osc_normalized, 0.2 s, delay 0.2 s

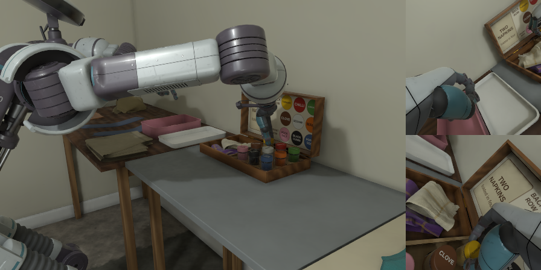R 854 -219 81, 15 -11 -98, 68 73 2, 33, tips 21 31 153, 30 85 154, 6 84 155. L 646 277 207, 8 -1 -100, -98 17 -8, 0, tips 44 -96 117, 41 -136 150, 8 -50 80. Base. Camera -131 -1148 497, 56 78 -28, 81 -59 -4

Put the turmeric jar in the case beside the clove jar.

[0.002, -0.004, -0.007, 0.000, 0.000, 0.000, 0.46, -0.007, -0.118, 0.025, 0.003, 0.071, 0.017, 0.000, 0.050, 0.013, 0.000, 0.000, 0.000, 0.000, 0.000, 0.000, 1.00, 0.000, 0.000, 0.000, 0.000, 0.000, 0.000, 0.000, 0.000, 0.000, 0.000, 0.000, 0.000]
